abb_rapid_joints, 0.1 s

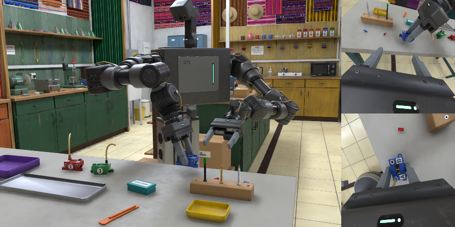R joints 82 46 -80 90 -72 -8 -85, 627 -303 44, 31 22 -92, 59 -81 1, 39. L joints 57 8 -72 94 -22 -37 -113, 580 -167 68, 53 -75 -40, -82 -57 0, 80. Torso joints 698. Camera 1556 -756 347, -91 39 -15, 40 92 -2
T_ROB_R: MoveAbsJ [82.5,45.9,-79.8,89.8,-72.1,-8.0,-85.3], vmax, fine, tool0;
T_ROB_R: g_MoveTo 39.4;
T_ROB_L: MoveAbsJ [56.8,8.2,-72.0,94.5,-22.3,-37.2,-113.0], vmax, fine, tool0;
T_ROB_L: g_MoveTo 80.2;
Set_torso [698.0];

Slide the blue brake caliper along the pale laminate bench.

T_ROB_R: MoveAbsJ [82.0,41.0,-80.6,84.2,-70.7,-9.2,-85.4], vmax, fine, tool0;
T_ROB_R: g_MoveTo 0.0;
T_ROB_L: MoveAbsJ [56.9,8.1,-72.0,94.5,-22.4,-37.2,-113.0], vmax, fine, tool0;
